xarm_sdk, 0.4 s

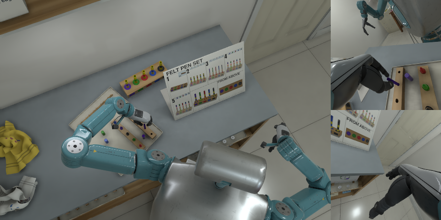R 463 -193 137, 0 1 -100, 100 0 0, 96, tips 15 -12 123, 21 106 124, 4 106 125. L 305 392 84, 1 -5 -100, -34 94 -5, 8, tips 15 -31 124, 15 -63 125, 7 -44 74. Base. Camera -74 121 1384, 35 15 -93, 40 -92 0
right.set_servo_cartesian([463.4, -192.9, 137.1, 180.0, -0.3, 90.1])
right.set_gripper_position(850)
right.move_thumb(15.0, -12.0, 123.1)
right.move_index(21.2, 105.6, 124.3)
right.move_middle(4.0, 106.3, 125.3)
left.set_servo_cartesian([305.1, 392.1, 84.2, -177.3, -0.1, -160.4])
left.set_gripper_position(67)
left.move_thumb(14.9, -30.8, 124.1)
left.move_index(15.3, -62.7, 125.5)
left.move_middle(6.6, -44.0, 73.8)
base.move(0.0, 0.0, 0.0)

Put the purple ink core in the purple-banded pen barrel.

left.set_servo_cartesian([305.1, 392.2, 84.4, -177.3, -0.1, -160.4])
left.set_gripper_position(0)
left.move_thumb(14.9, -37.5, 124.1)
left.move_index(16.6, -53.2, 125.6)
left.move_middle(6.5, -44.6, 73.4)
